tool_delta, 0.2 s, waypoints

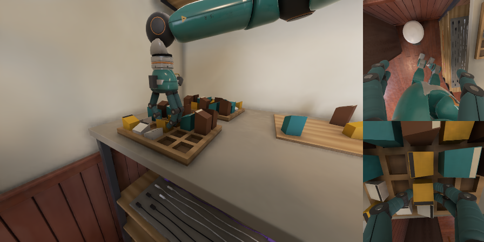R -51 128 355, 0 100 0, 82 0 -58, 36, tips 0 -27 146, 12 26 147, -12 26 147. L -235 -87 15, -1 100 1, 71 0 70, 126, tips 0 75 145, 12 -74 147, -12 -74 147. Base. Head -26 20. Camera 979, 0 34 94, 100 0 0

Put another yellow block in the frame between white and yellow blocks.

R500500500500500500507t500497500i500504500m500504500 L500500500 B500500500
